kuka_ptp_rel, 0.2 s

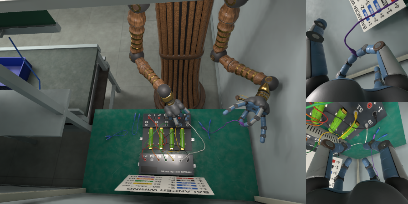R joints -80 -14 53 120 19 -82 -57, 539 -18 226, 35 36 -87, -7 93 36, 59, tips 0 -39 178, 40 0 179, 0 40 179, -40 0 179. L joints 52 -3 -20 122 73 -72 -38, 659 291 495, 82 -56 -8, -24 -23 -94, 4, tips 0 11 161, 116 0 177, 1 -13 161, -118 0 177. Torso joints 623. Base. Camera 934 -63 1466, -39 -11 -92, -4 99 -10

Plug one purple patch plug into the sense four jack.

R: GRIP(59.5)
L: PTP_REL {A1 -0.36, A2 1.02, A3 0.18, A4 1.35, A5 1.30, A6 0.84, A7 -5.85}
L: GRIP(0.0)
